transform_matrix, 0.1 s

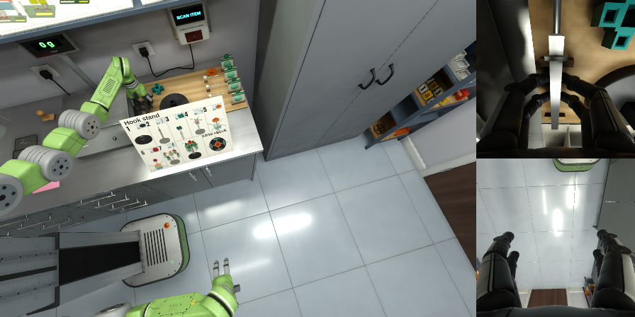R 579 -210 142, 0 0 -100, 0 100 0, 126, tips 18 -74 147, 18 74 147, -18 74 147, -18 -74 147. L 355 683 34, 0 -13 -99, 100 1 0, 9, tips 18 12 146, 18 -13 146, -18 -13 146, -18 13 146. Base. Camera 686 -49 1032, 6 31 -95, 97 -25 -2
right matrix: -1.000 0.000 -0.002 0.579 0.000 1.000 -0.001 -0.210 0.002 -0.001 -1.000 0.142; gripper: 0.126; thumb: 0.018 -0.074 0.147; index: 0.018 0.074 0.147; middle: -0.018 0.074 0.147; ring: -0.018 -0.074 0.147
left matrix: -0.013 1.000 0.003 0.355 0.991 0.013 -0.135 0.683 -0.135 0.001 -0.991 0.034; gripper: 0.009; thumb: 0.018 0.012 0.146; index: 0.018 -0.013 0.146; middle: -0.018 -0.013 0.146; ring: -0.018 0.013 0.146
base: 0.000 0.000 0.000

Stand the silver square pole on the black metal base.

right matrix: -1.000 0.000 -0.001 0.579 0.000 1.000 0.000 -0.210 0.001 0.000 -1.000 0.142
left matrix: -0.013 1.000 0.004 0.355 0.991 0.013 -0.135 0.683 -0.135 0.002 -0.991 0.035; gripper: 0.000; thumb: 0.018 -0.015 0.131; index: 0.018 0.024 0.122; middle: -0.018 0.025 0.123; ring: -0.018 -0.025 0.122
